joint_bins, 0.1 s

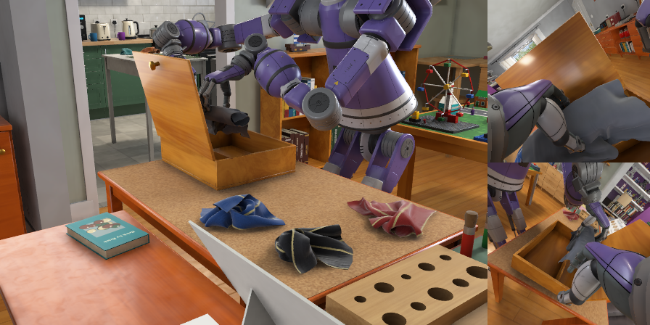R joints 61 70 -34 97 110 -85 -72, 416 -318 968, 0 -1 -100, -1 100 -1, 28, tips 15 17 125, 15 76 126, 7 43 74, -10 40 66. L joints 62 -2 -65 112 -13 -108 60, 450 -109 968, 26 0 -97, -97 0 -26, 60, tips 17 2 124, 21 -73 125, 4 -72 126, -13 -70 122. Torso joints 454. Base. Camera 1154 1093 1239, -54 -79 -30, -83 56 -1

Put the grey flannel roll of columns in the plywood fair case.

128 128 128 128 128 128 128 74 128 128 128 128 128 128 128 128 128 128 128 128 128 128 127 126 124 131 130 120 128 128 128 128 128 128 128 128 128 128 128 128 128 128 128 128
